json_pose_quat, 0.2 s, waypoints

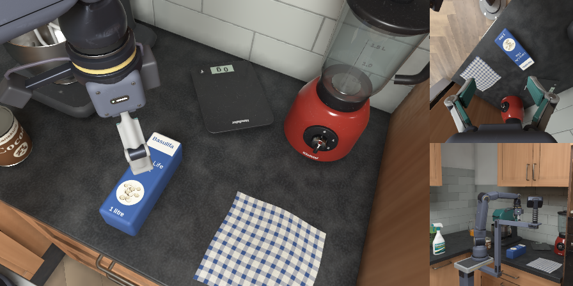R 391 -146 1225, 0 -7 -100, 68 73 -5, 96. Camera 204 -325 1595, 52 18 -84, 42 -91 7
{"arm": {"position": [0.391, -0.146, 1.225], "rotation": [0.010, 0.367, 0.930, -0.031], "gripper": 0.096}}

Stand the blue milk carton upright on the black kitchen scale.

{"arm": {"position": [0.398, -0.142, 1.219], "rotation": [-0.007, 0.458, 0.888, -0.035]}}
